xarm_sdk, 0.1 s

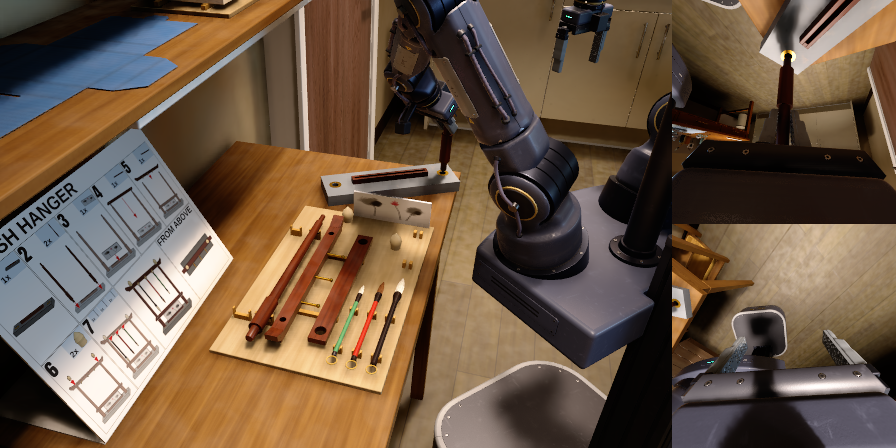R 369 -249 1039, 0 0 -100, 0 -100 0, 110. L 412 77 944, 15 -65 -75, 98 22 0, 17. Base. Camera -481 884 1498, 71 -42 -57, -51 -86 -1
right.set_servo_cartesian([369.0, -248.9, 1039.1, -180.0, 0.1, 0.0])
right.set_gripper_position(850)
left.set_servo_cartesian([411.6, 77.1, 944.5, -179.9, 41.8, 102.8])
left.set_gripper_position(129)
base.move(0.0, 0.0, 0.0)

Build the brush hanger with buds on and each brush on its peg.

right.set_servo_cartesian([368.9, -248.9, 1039.2, -180.0, 0.1, 0.0])
left.set_servo_cartesian([412.5, 77.1, 941.8, -180.4, 42.2, 103.0])
left.set_gripper_position(0)
